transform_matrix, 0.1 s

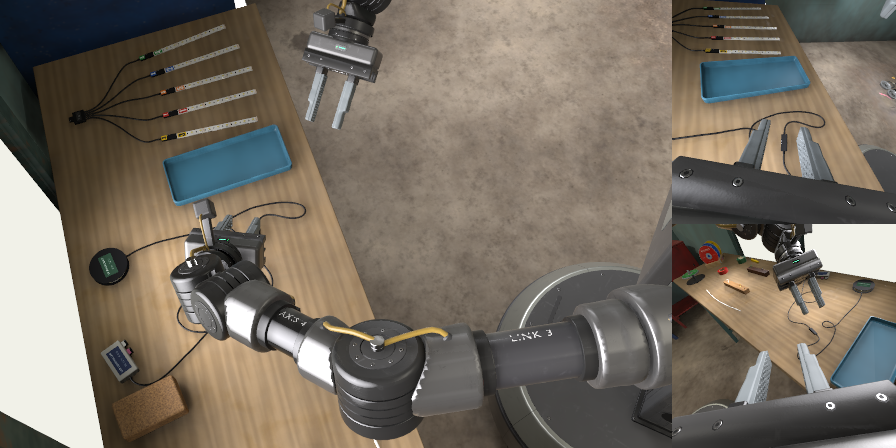R 646 109 169, -7 86 -51, 100 7 -2, 34. L 708 294 80, 26 -74 -62, -95 -32 0, 34. Camera 281 689 1145, 24 -38 -89, -89 -45 -5
right matrix: -0.020 0.997 -0.074 0.646 0.508 0.074 0.858 0.109 0.861 -0.020 -0.508 0.169; gripper: 0.034
left matrix: 0.198 -0.946 0.257 0.708 -0.590 -0.324 -0.739 0.294 0.783 -0.005 -0.622 0.080; gripper: 0.034

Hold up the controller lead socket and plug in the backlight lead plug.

right matrix: -0.020 0.997 -0.073 0.647 0.510 0.073 0.857 0.109 0.860 -0.020 -0.510 0.169
left matrix: 0.200 -0.947 0.253 0.705 -0.590 -0.323 -0.740 0.302 0.782 -0.002 -0.623 0.116
